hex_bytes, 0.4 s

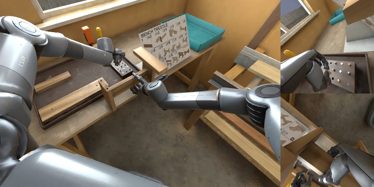R -31 544 502, -61 1 79, 1 100 -1, 63, tips 17 10 124, 27 90 125, 6 90 125, -16 90 121. L -143 566 669, 0 100 1, -13 1 -99, 0, tips 17 -36 107, 25 -55 108, 6 -45 63, -13 -42 57. Base. Camera 1498, 0 80 59, 100 0 0

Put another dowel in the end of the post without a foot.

8107FF8F98137A080F7EE80D7FB80280080080080080080080080080073376E80780F80979EFFF8008008008008008008008008008008008007158037B8
